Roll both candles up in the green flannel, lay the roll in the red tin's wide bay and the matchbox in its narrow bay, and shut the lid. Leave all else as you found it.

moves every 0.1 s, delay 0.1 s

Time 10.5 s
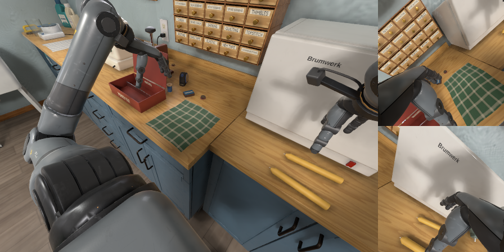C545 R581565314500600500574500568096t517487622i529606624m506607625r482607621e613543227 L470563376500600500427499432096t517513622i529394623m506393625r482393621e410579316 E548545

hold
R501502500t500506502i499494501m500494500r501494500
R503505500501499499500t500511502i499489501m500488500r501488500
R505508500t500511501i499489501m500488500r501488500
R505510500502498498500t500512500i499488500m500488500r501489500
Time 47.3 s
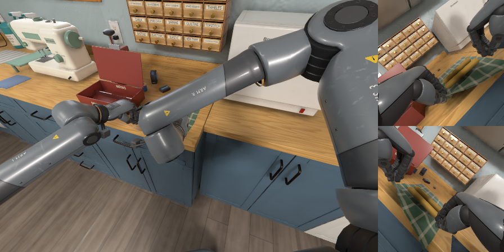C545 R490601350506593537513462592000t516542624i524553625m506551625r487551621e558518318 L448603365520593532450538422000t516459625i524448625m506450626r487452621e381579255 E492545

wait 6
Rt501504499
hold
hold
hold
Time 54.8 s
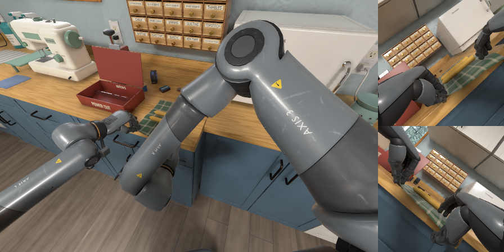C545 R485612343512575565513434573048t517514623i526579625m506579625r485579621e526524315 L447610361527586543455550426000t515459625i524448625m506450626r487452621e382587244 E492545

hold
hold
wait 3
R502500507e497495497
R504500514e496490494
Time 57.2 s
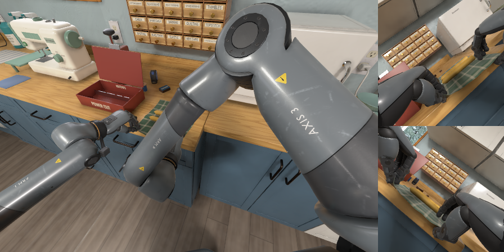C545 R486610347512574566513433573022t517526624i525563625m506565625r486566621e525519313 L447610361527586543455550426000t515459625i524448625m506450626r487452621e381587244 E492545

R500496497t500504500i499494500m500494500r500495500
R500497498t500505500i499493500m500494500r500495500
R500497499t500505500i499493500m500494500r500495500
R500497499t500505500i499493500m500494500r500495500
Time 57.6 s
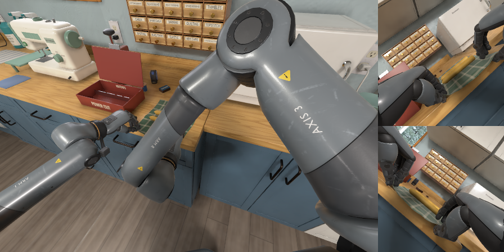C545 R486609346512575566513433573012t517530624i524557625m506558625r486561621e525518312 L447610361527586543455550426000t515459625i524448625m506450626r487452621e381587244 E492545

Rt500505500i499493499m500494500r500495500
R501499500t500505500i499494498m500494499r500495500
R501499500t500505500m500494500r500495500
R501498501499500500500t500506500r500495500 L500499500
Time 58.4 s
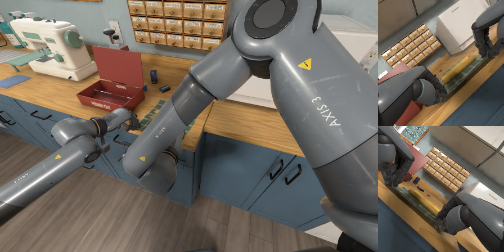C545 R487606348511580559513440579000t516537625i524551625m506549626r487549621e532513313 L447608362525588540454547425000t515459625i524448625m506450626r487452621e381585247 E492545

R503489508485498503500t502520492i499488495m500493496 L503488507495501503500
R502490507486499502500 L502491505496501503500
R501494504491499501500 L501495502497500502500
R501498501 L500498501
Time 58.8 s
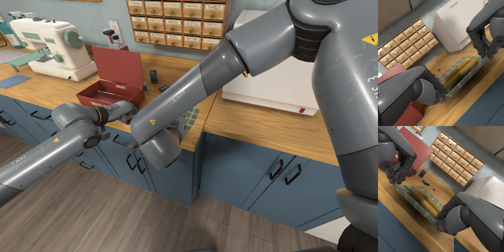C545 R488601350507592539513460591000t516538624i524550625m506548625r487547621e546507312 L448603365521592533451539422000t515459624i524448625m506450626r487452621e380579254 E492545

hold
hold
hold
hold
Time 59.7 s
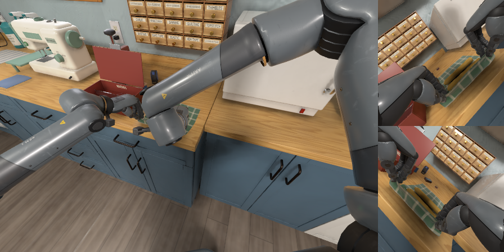C545 R490599357505596528512472595000t517539624i524550625m506548625r487547621e554507312 L451601371516596524448529420000t515459624i524448625m506449626r487452621e383577263 E492545

R515499538490499502500 L515497537491501506500
R514500538490499501500 L514499537492501506500
R514500538490498501500 L514500537492501506500
R514501538491498502500 L515501537492501505500
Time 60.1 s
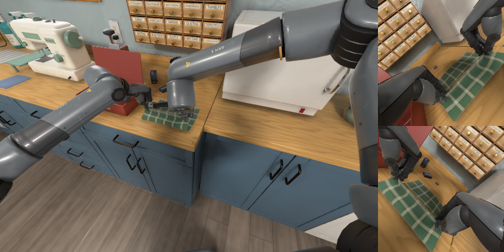C545 R496599373502599513511487599000t517539624i524550625m506548625r487547621e565511314 L457601387507599511444513418000t515458624i524448625m506449626r487452621e395573283 E492545

R514503536492499502500 L514502536494501504500
R513505533494499501500 L512505533495501504500
R510508527496499500500 L509508527
R507510521499500500500 L507510522
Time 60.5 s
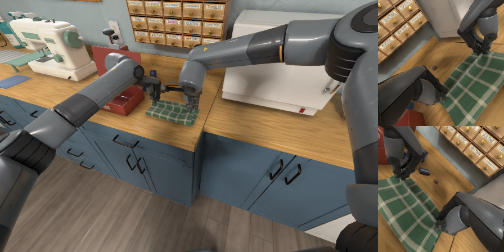C545 R502601387501600501509499600000t517539624i524550625m506548625r487547621e569518316 L462603402501600500442501419000t515458624i524448625m506449626r487452621e412567299 E492545

R505513515 L505513516
R503514509 L503513509
R501511501 L500512501
R498507495 L498508496
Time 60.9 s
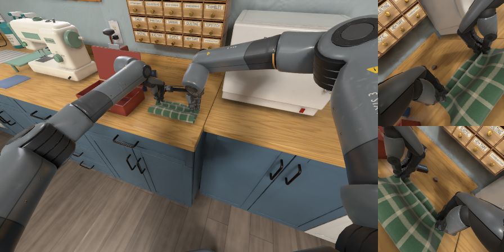C545 R504607393500600501509499600000t517539624i524550625m506548625r487547621e568523318 L464608407501600501442501418000t515458624i524448625m506449626r487452621e422566303 E492545

R498503495 L497504495
hold
hold
hold
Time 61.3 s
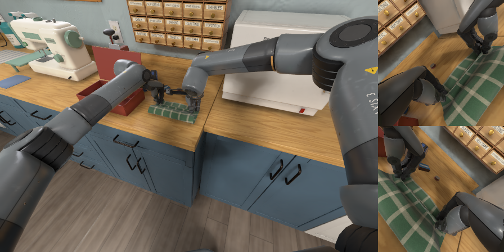C545 R503608392500600501509499600000t517539624i524550625m506548625r487547621e568523319 L464610406501600501442502418000t515457624i524448625m506448626r487452621e420567303 E492545

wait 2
R500500501r500501500 L500500501
R501499502t502515494i499493497m500499498r500505500 L501499503t504486494i499508496m500505496r500496500
R501499503t501501498i500505500m500509500r499511501 L501499503t502501498i500496499m500495498r499493499
R501498503t500492500i501511501m500511499r499514501 L501499503t502512499i501488500m500489498r498482502
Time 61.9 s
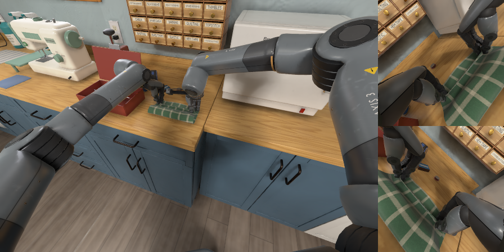C545 R503608392500600501509499600000t517539624i524550625m506548625r487548621e567524319 L464610407501600501442501418000t515457624i524448625m506448626r487452621e421567303 E492545

R501498502t501491500i501516500m500514500r499509499 L501498503t502514500i501486500m500488499r499487500
R501497502t501490500i501512498m500511500r499508499 L501496502t502514500i501489500r499491500
R500489501t500495500i501508499m500506501 L501490500t500506500i500497499m500496500
R498480498t500499500i500502500 L499482498i500501500
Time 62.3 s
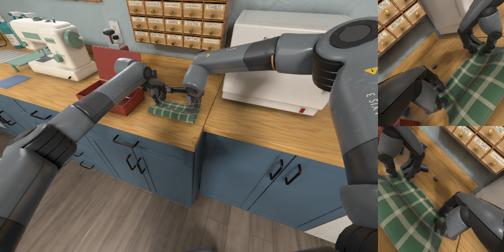C545 R504607393500600501509499600015t517531624i525562625m506562624r486561621e568524319 L464609408501600501442501418017t517469623i525435625m506436625r486437621e422566303 E492545

R492475490502502500500 L494475495499499499500
R485476483504505499500 L487473492498497498500e485489496
R474482474507508498500 L474476487497495496500e475492491
R465489467510511497500 L463481483496492494500t500499500e467497485
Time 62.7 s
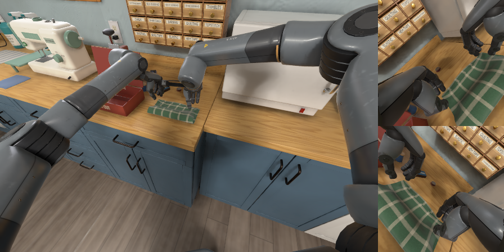C545 R500598390501600504513496599019t517529624i525564625m506564625r486564621e566518317 L461599406502600500444501417019t517471623i525436625m506435624r486436621e418563303 E492545

R461493465510512497500e456483495 L457485481494491493500
R463494467510511497500 L457485481494491493500
R473495474508509498500 L460485482495491493500
R482497482505506499500 L464486483495492494500
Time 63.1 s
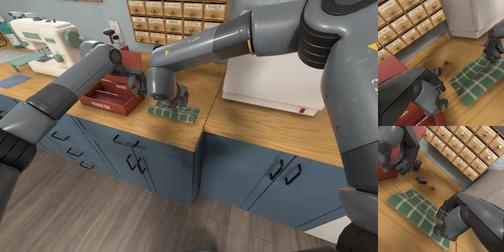C545 R486594376506598518528481594018t517529624i525564625m506564625r486564621e551511315 L445592398512599494455500411018t517470623i525436625m506435624r486436621e405562296 E492545

R491498491503503500500 L472489487496494496500
R497500497501501500500 L481492491497496497500
L490497496498497498500
L497499499
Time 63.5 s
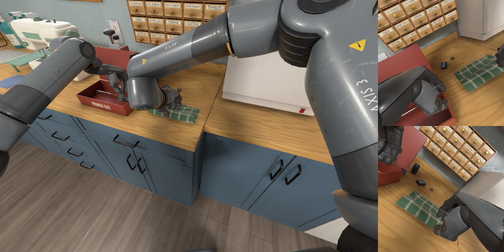C545 R481593371508597523534475591018t517529624i525564625m506564625r486564621e543510314 L432587392521597490465498406018t517470623i525436625m506435624r486436621e397561289 E492545

hold
hold
Ri500501500
Rt514506500i501511502m500505502r500501500
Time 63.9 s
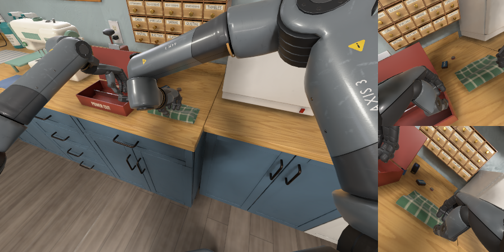C545 R481593371508597523534476591018t517529624i525564625m506564625r486564621e543510314 L431587392521597489465497406018t517470623i525436625m506435624r486436621e397561289 E492545

Rt538523492i504540498m500528505r499512503
Rt549541477i506559487m500557498r496543500
Rt538554462i506561475m500570484r494560491
Rt506555457m500560474r494563476
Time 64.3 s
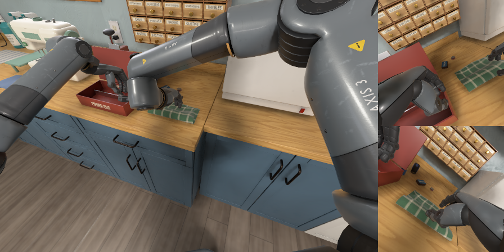C545 R481593371508597523534476591035t562556612i530610620m506603629r484590624e543510314 L432587392521597489465497406018t517470623i525436625m506435624r486436621e397561289 E492545

Rm500531482r496539478
Ri501508492m500511491r498517487
Rt495505496i501506494m500507493r499508492
R500502500t497503498
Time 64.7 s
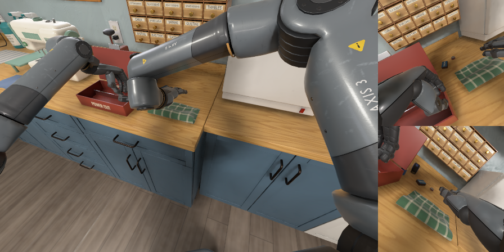C545 R481593371508597523534476591025t560601575i533639600m506647607r479640602e543510314 L432587392521597490465497406018t517470623i525436625m506435624r486436621e397561289 E492545

R497512498503500499500
R494524497506500497500
R490537495510500496500t499500500
R488545495512500496500t500499500
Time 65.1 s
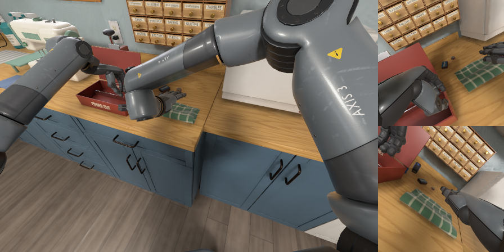C545 R479600371511595529533469589028t559603574i533643597m506653601r478644597e539513314 L432587392521597490465497406018t517470623i525436625m506435624r486436621e397561289 E492545

R490543496510500496500t499500500
R494537498507500497500
R499528501
R502522504e498519505
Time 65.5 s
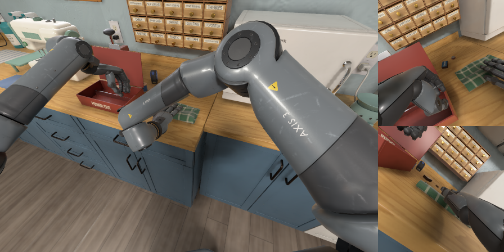C545 R476618370516590541531456584029t558603574i533643597m506653601r478644597e525524315 L432587392521597490465497406018t517470623i525436625m506435624r486436621e397561289 E492545

R505512511e508516508
R507505516i500499501e511509507
R507502519i500498502e509505505
R507501519m500499500
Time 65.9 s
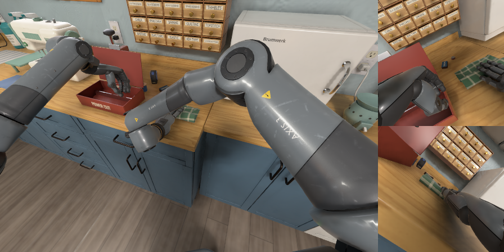C545 R478622375516590541531456584029t558603574i534645594m506653601r478645596e526531317 L432587392521597490465497406018t517470623i525436625m506435624r486436621e397561289 E492545

R508502520t501500500i500498502
R509503521
R510503524t500500501
R511503526t501499501
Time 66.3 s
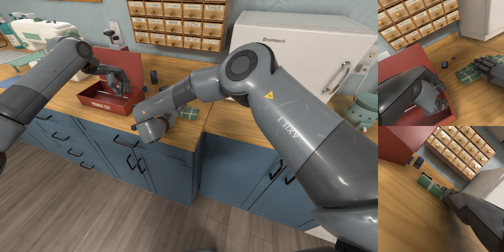C545 R481621384515589542532455584027t557604573i533642597m506652601r478644597e529533319 L432587392521597490465497406018t517470623i525436625m506435624r486436621e397561290 E492545

R511503528
R511504527t502499501i500501499
R511505527
R511505528
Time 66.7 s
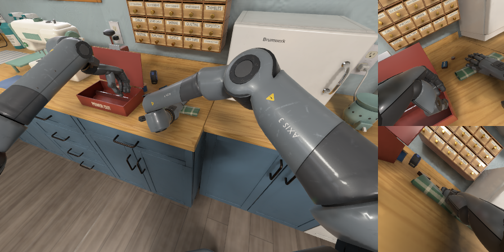C545 R485621396515590542532455584028t557604574i533643596m506652601r478644597e532535321 L432587392521597490465497406018t517470623i525436625m506435624r486436621e397561290 E492545

R511505527t503499500
R511504526t502499500
R509497521t502499500
R506488514t502499500 L502501501
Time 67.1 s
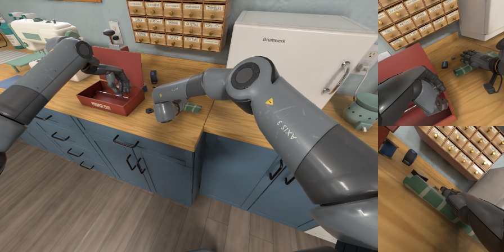C545 R490620407515590541532456584028t559603574i533643596m506652601r478644597e534539322 L432587392521597490465497406018t517470623i525436625m506435624r486436621e397561290 E492545

R505475503499500500500t501500500 L510501498500501500500
R507464489499500502500t499501500 L521500494
R516466475496500505500 L532501490500502500500
R525474465493501508500t499500500 L541502488
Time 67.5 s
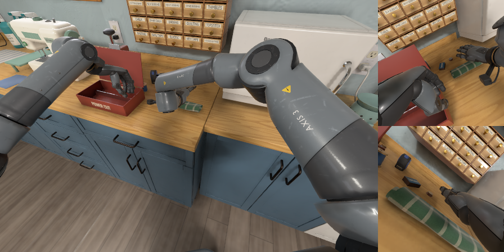C545 R493609406513591539532458585029t560603574i533643596m506652601r478644597e539532321 L438587390521597489464498407018t517470623i525436625m506435624r486436621e397562289 E492545

R530480461491502509500 L545504489499502500500
R531482461491502509500t499500500 L546504489499502500500
R531482460491501510500 L547503488500503500500
R531482459490501510500 L546502488
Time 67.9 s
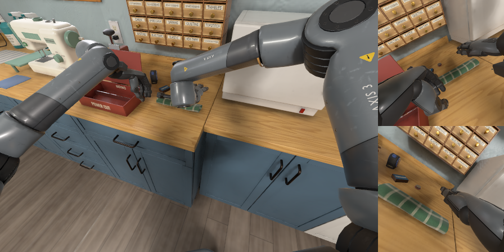C545 R505601389501596529538473588029t558603574i533643596m506652601r478644597e558516317 L457589385520597488461497408018t517470623i525436625m506435624r486436621e399565290 E492545

R531482458490501510500 L547502488500502500500e511502508
R531482459491501510500 L547503488500503500500
R531483461491502509500 L545503489500503500500
R528484463491501508500 L541502490500502500500
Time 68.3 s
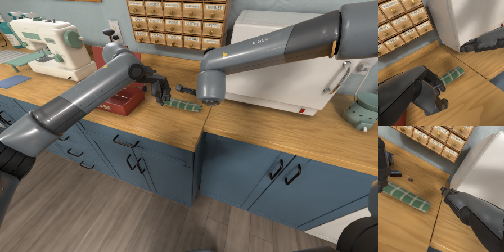C545 R518593371487598516542491590028t558603574i533643596m506652601r478644597e582509306 L478590380520597487457497410018t517470623i525436625m506435624r486436621e404566294 E492545

R522487470493501507500 L532503491
R516491479495501505500 L522502494500501500500
R508496489496500502500 L510500497
hold
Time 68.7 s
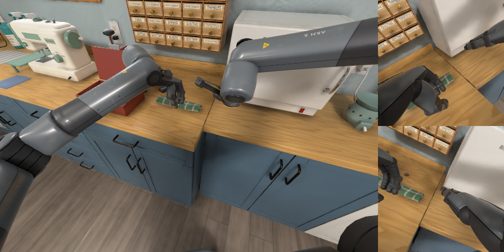C545 R526588360478597508544502590028t558603574i533643596m506652601r478644597e598509294 L490590377519597487456497410018t517470623i525436625m506435624r486436621e410567298 E492545

hold
R499500500500500500500
L500500500
L501500500
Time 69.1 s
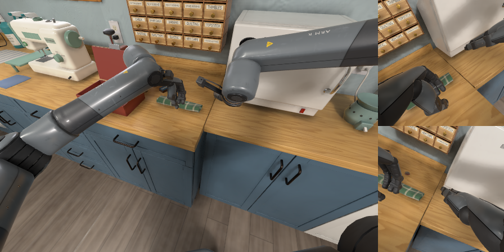C545 R526588359478597507544503590028t558603574i533643596m506652601r478644597e600510293 L491590377519597487456497410018t517470623i525436625m506435624r486436621e411567298 E492545

Lt500505501i501494501m500504498r500501499
Lt500517503i502480503m500515486r501511493
Lt500531501i503467501m500522467r501520476
Lt500536498i503468498m500517461r501523457
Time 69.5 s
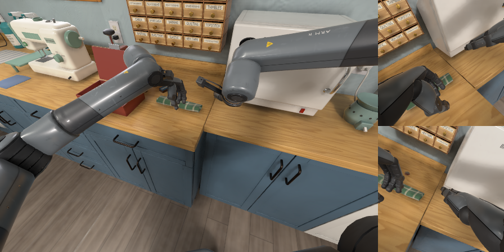C545 R526588359478597507544503590028t558603574i533643596m506652601r478644597e600510293 L491591377519597487456497410029t517480625i526424627m506445616r486442617e411567298 E492545

Lt500528496i502477496m500505469r500514457
Lm500501484
Lm500501493r500499488
Lm500500495r500499494
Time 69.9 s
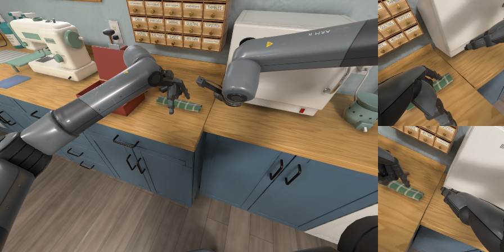C545 R526588359478597507544503590028t558603574i533643596m506652601r478644597e600510293 L491591377519597487456497410069t517512622i529395624m506457579r487461571e411567298 E492545

Ri500499501 Lr500499497
Rt511493504i500495506m500493508r500498502
Rt523468520i498484516m500461523r502480515
Rt514437538i497474521m500412512r507429519
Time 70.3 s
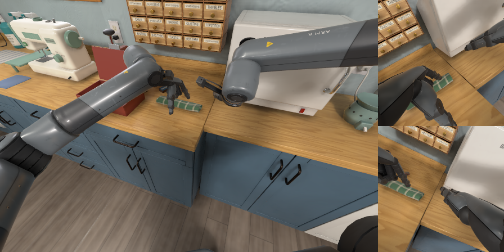C545 R526588359478597507544503590028t563600576i533641599m506649605r478643598e600510293 L491591377519597487456497410071t517513622i529395624m506456575r487460567e411567298 E492545

Rt481414546i497473520m500403475r509402487
Rt446415533i498476514m500431455r506421458
Rt448440514m500474463r502462450
Rt463467500
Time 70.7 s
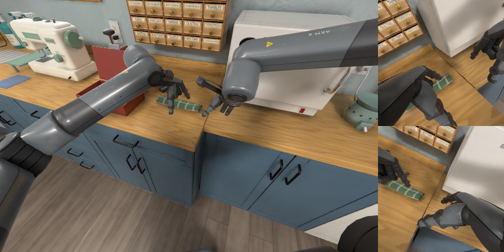C545 R526588359478597507544503590052t544510625i529610622m506546586r487543584e600510293 L491591377519597487456497410071t517513622i529395624m506456575r487460567e411567298 E492545

Rt484485496m500498493
Rt491494498m500500495
Rm500500496
hold
